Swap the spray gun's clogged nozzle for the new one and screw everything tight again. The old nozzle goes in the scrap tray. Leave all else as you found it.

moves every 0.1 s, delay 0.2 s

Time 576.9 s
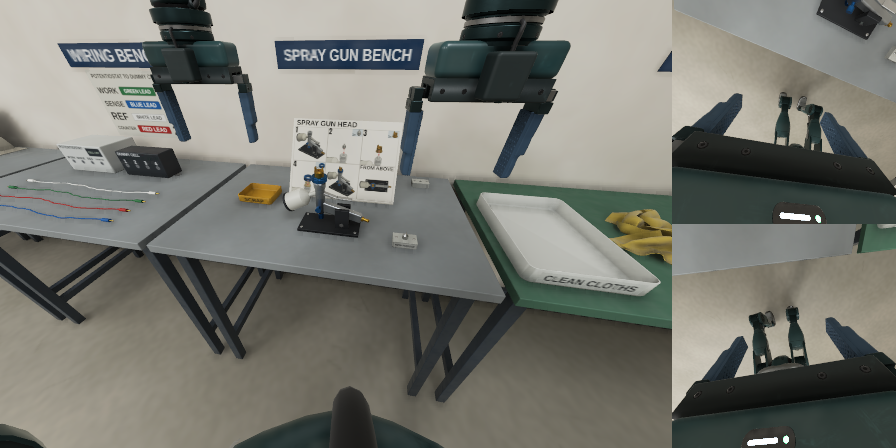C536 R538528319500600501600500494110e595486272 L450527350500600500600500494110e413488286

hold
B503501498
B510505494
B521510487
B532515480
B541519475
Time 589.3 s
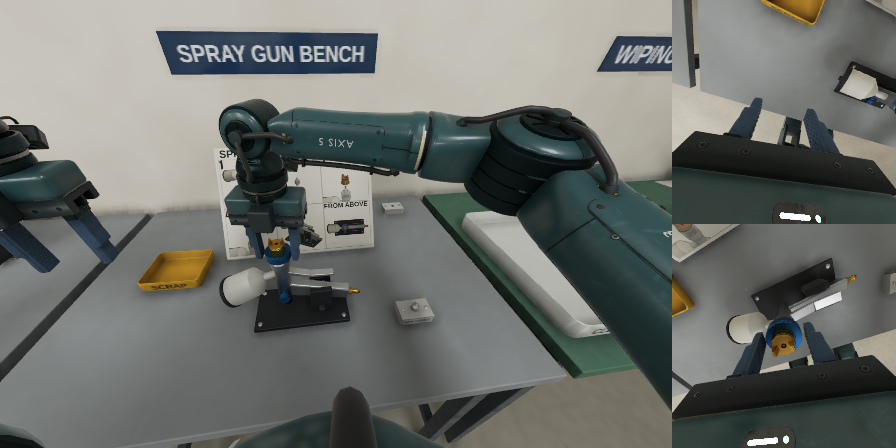C536 R474571326499600501599501485054e546519305 L414554304500600500597500522059e367527251

R500500500500553500500
R500500500500553500500e499489496
R500500500500553500500
R500500500500553500500
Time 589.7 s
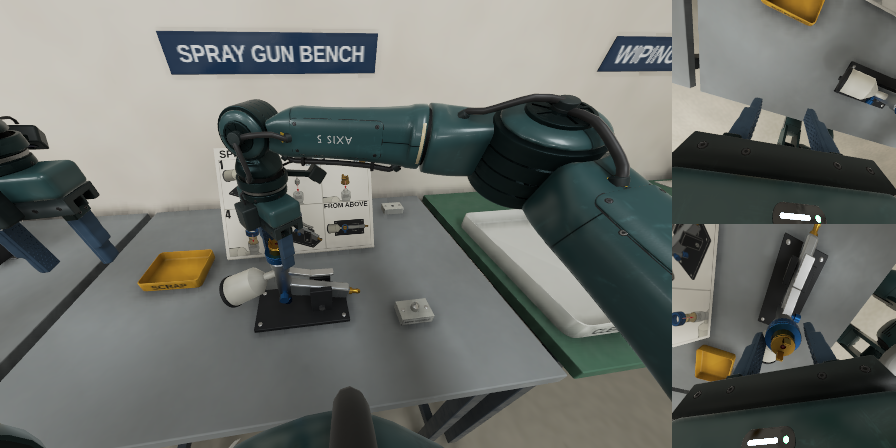C536 R474571326500600501560500420054e546516304 L414554304500600500597500522059e367527251

R500500500500553500500
R501500500500553500500
R501500500500553500500
R500500501500553500500
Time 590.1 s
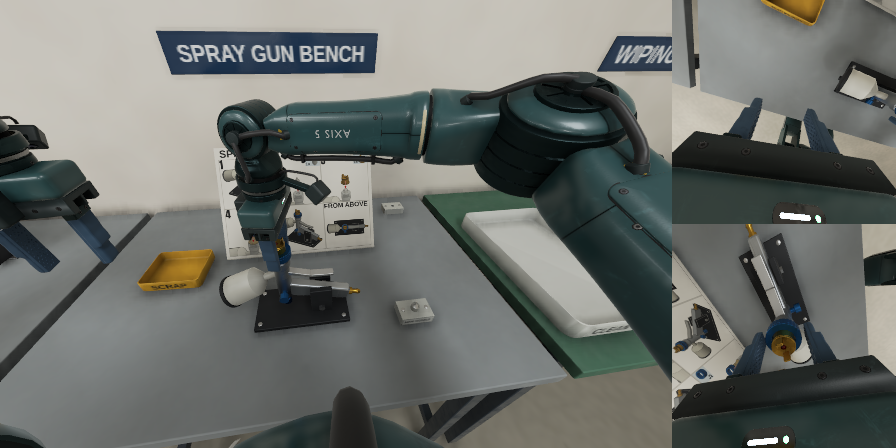C536 R474571326500600501485501401054e545512303 L414554304500600500597500522059e367527251

R500500501500553500500
R500500500499553500500
R500500499499553499500
R501500500500553499500e495487493
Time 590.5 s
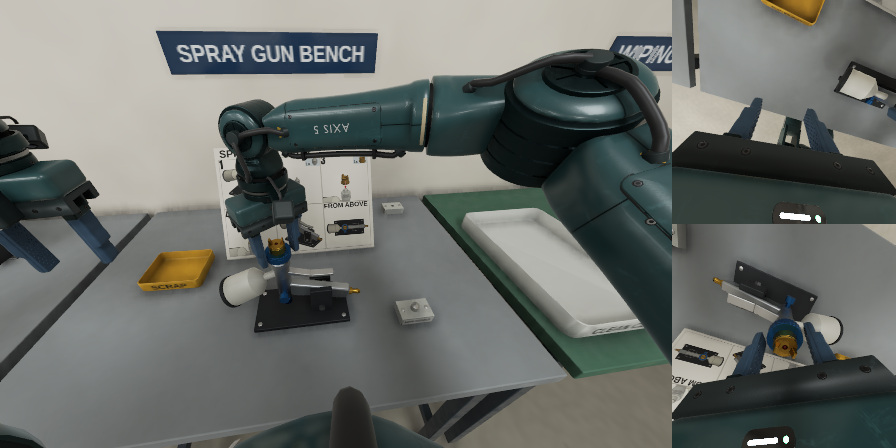C536 R474571326500600500420500441054e544509301 L414554304500600500597500522059e367527251

R500500500500553499500
R500500500500553500500
R500500500500552500500
R501500500500535500500
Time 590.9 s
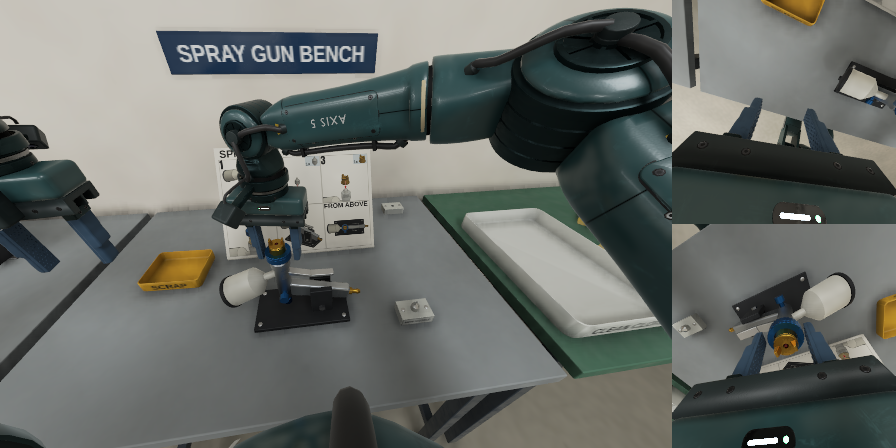C536 R474571326500600499401501515054e543504299 L414554304500600500597500522059e367527252

R500500500500514499500
R500500500500503500500
R500500500500500500460
R500500500500500500460
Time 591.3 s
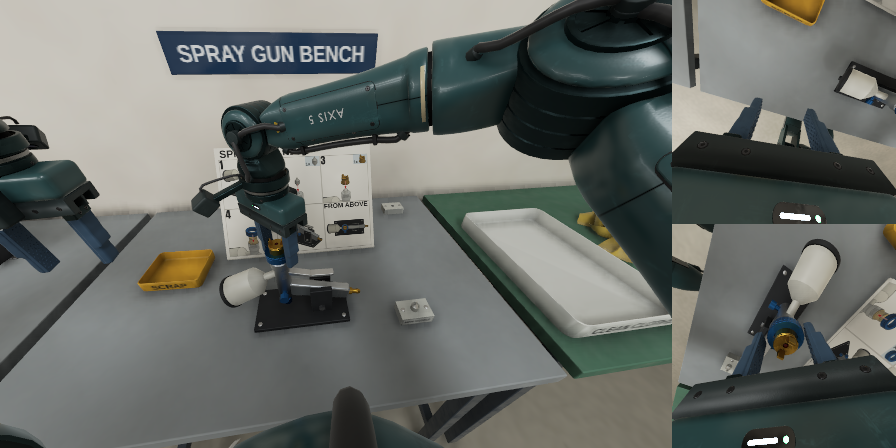C536 R474571326500600499421500562054e542501297 L414554304500600500597500522059e367527251

R500500500500500500460
R501500499500499500490
R501500499500498499490
R501500499500482500490
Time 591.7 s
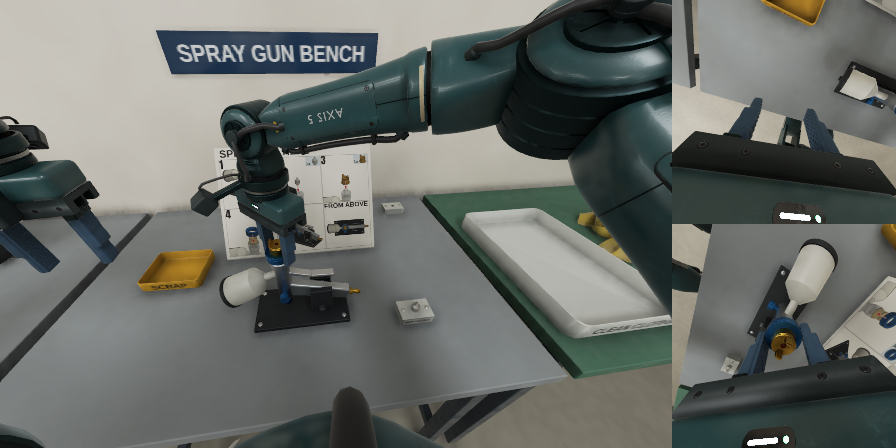C536 R474571326500600500422500562044e542501296 L414554304500600500597500522059e367527251

R501500499500461500500
R501499499500449500500
R502499498500447500500
R502499498500446500500
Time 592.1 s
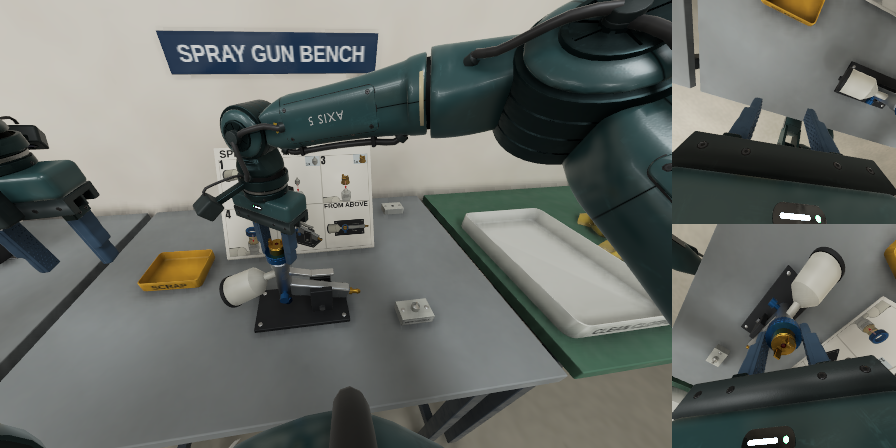C536 R474571326500600500408500539044e542503298 L414554304500600500597500522059e367527251

R502499498500446500500
R502499498500446500500e504507504
R502499498500446501500
R503499498500446501500
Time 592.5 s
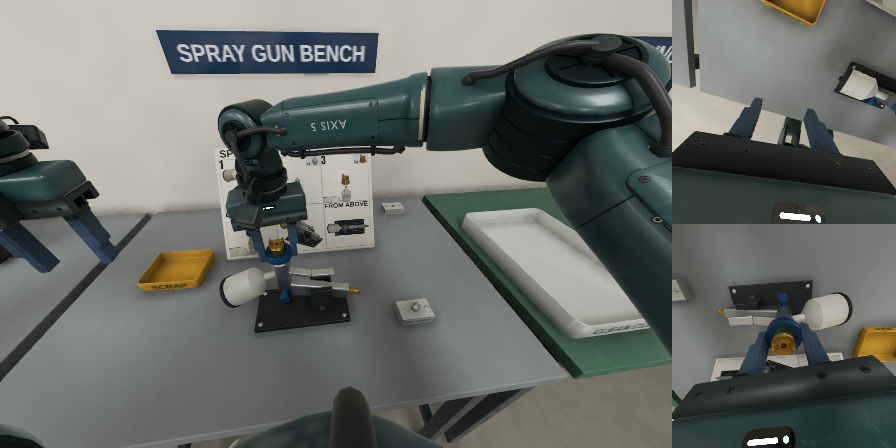C536 R474571326501600500407501463044e544508300 L414554304500600500597500522059e367527251

R503499499500446500500
R503499499499446500500
R503499499499446500500
R503499499500446500500
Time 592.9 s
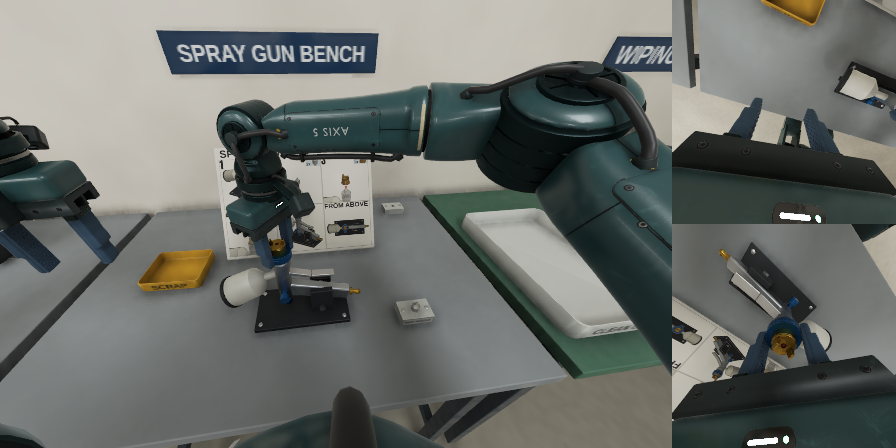C536 R474571326501600501461501408044e545512302 L414554304500600500597500522059e368527251

R503499500500446500500
R503499500500446500500e503505502
R503499500500446500500
R503499501500446500500
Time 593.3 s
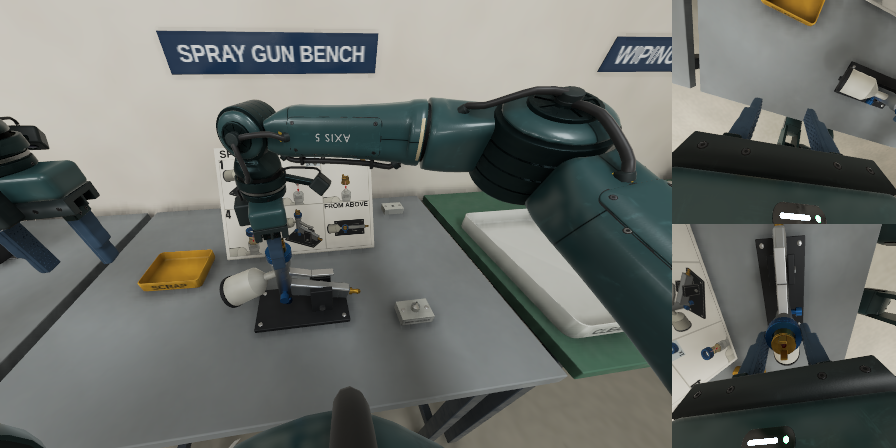C536 R474571326500600501537501407044e546516304 L414554304500600500597500522059e367527251

R502499501500446500500
R502498501500447500500
R502498501500447501500
R502498501500446500500
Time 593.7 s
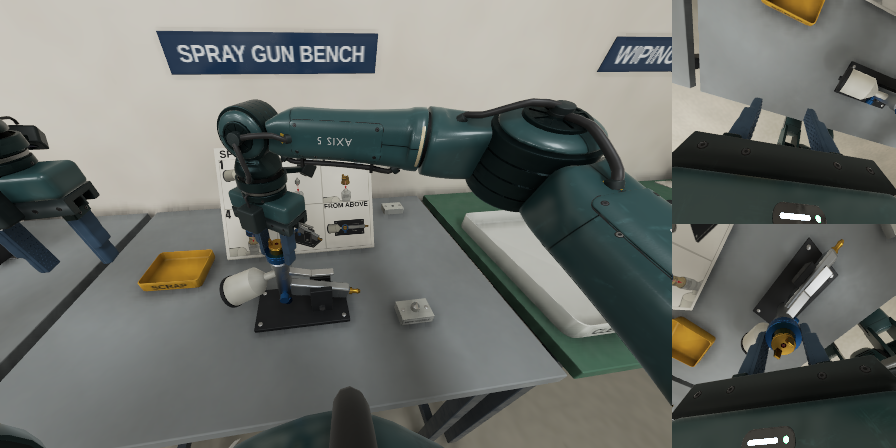C536 R474571326500600501592500461044e546518305 L414554304500600500597500522059e367527251

R501498501500446500500
R501498501500446501500
R500498501500448501500
R500498501500465500500
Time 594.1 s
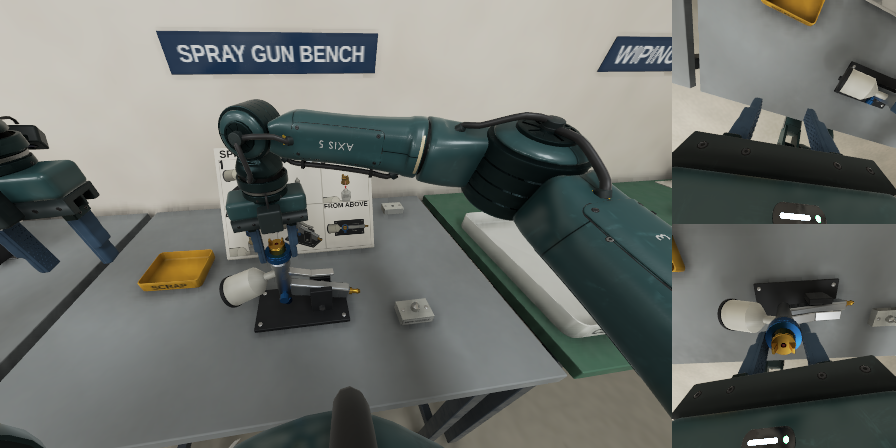C536 R474571326500600500592500538044e546522306 L414554304500600500597500522059e367527251

R500498501500486500500
hold
hold
R500500500500500500500
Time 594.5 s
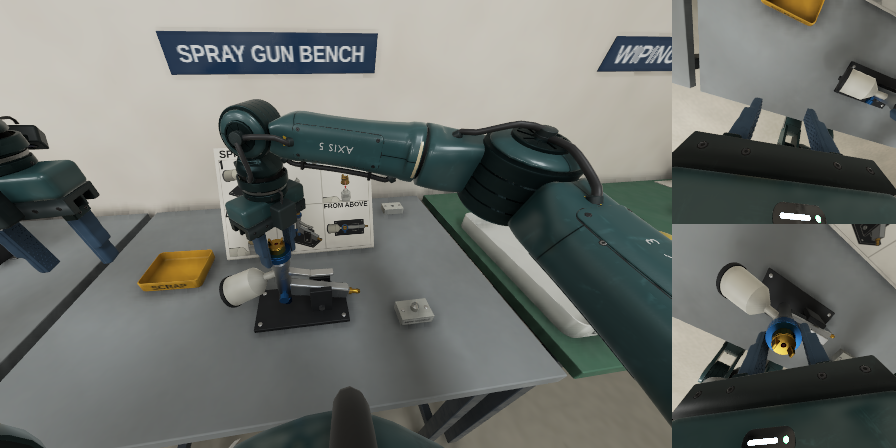C536 R474571326500600500562500579044e546523306 L414554304500600500597500522059e367527251

hold
hold
hold
R500500500500500500510
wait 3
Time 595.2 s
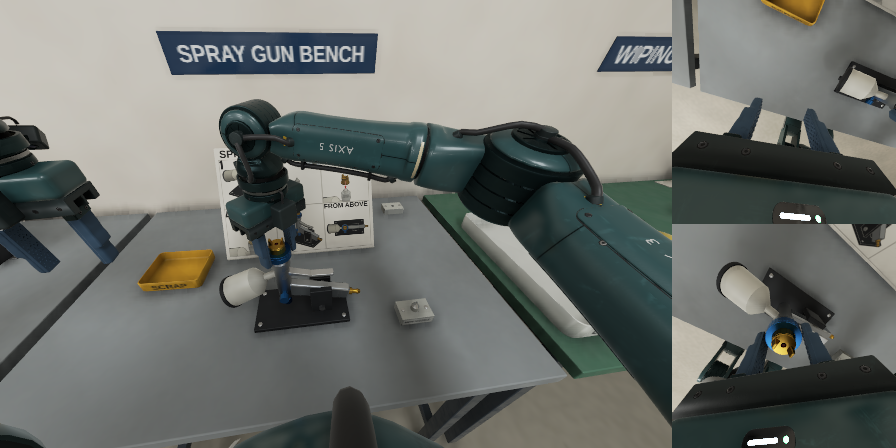C536 R474571326500600500561500579052e546523306 L414554304500600500597500522059e367527251

R500500500500505500500
R500499500500524500500
R500499500500543500500
R500499501500552500500
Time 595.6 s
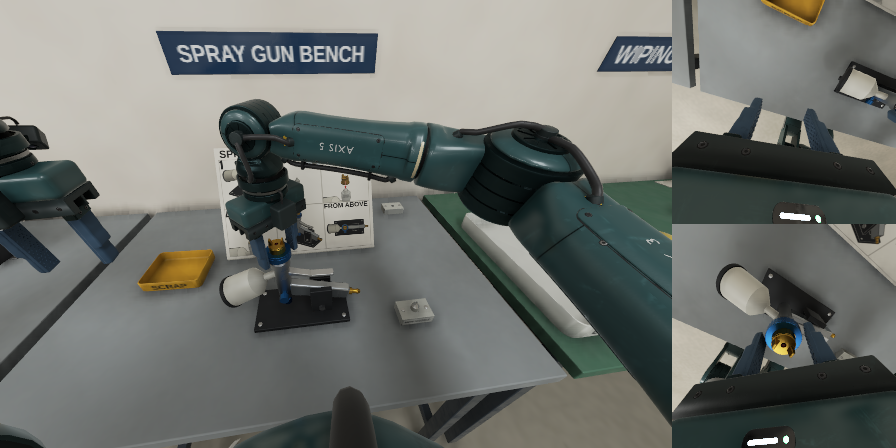C536 R474571326500600500567500574054e546523306 L414554304500600500597500522059e367527251

R500500500499553500500
R500500500499553500500
R500500500500553500500
R500500500500553500500
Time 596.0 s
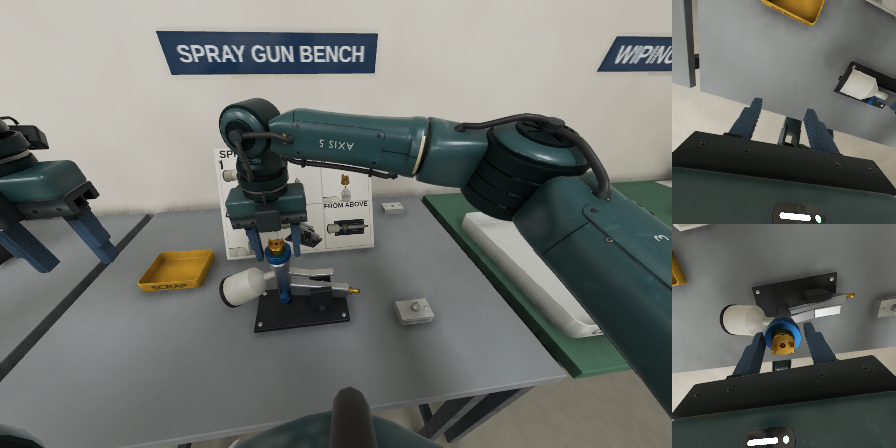C536 R474571326500600500600500509054e546522306 L414554304500600500597500522059e367527251

R500500500500553500500
R500500500500553500500
R500500500500553500500
R500500500500553500500
